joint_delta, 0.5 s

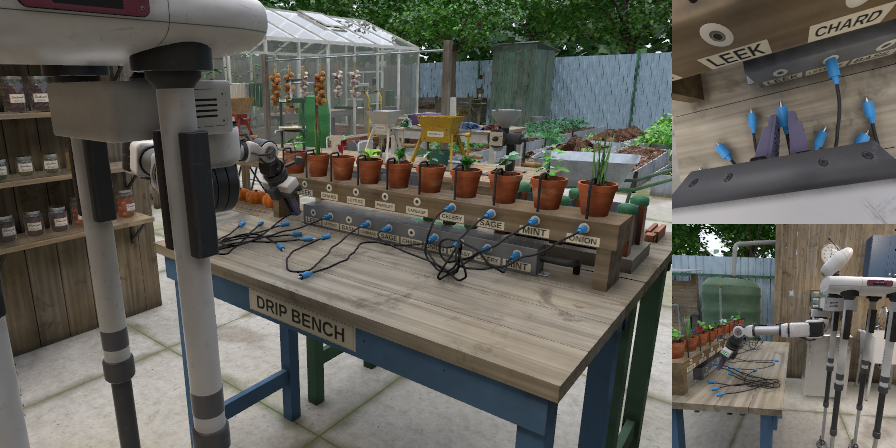R joints -83 93 95 88 -90 -55 -6, 791 359 66, 50 1 -86, 0 -100 -1, 13. Torso joints 611. Base. Camera -272 -782 438, 71 65 -26, 67 -74 -1

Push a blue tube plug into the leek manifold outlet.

R529488506469514505491487 B500500500
